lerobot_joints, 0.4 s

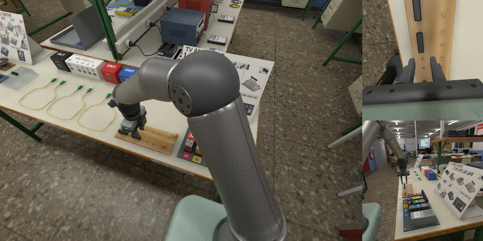R joints -53 35 11 98 -8 48 158, 298 471 81, 0 0 -100, 100 0 0, 30. Torso joints 534. Camera 2 174 676, 56 19 -81, 33 -94 0
{"j1.pos": -53.3, "j2.pos": 34.6, "j3.pos": 10.7, "j4.pos": 98.0, "j5.pos": -8.1, "j6.pos": 48.3, "j7.pos": 157.7, "grip.pos": 27, "t1.pos": 533.9}

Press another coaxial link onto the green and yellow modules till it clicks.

{"j1.pos": -54.5, "j2.pos": 38.8, "j3.pos": 11.8, "j4.pos": 92.9, "j5.pos": -9.7, "j6.pos": 49.1, "j7.pos": 160.3, "grip.pos": 27, "t1.pos": 533.9}
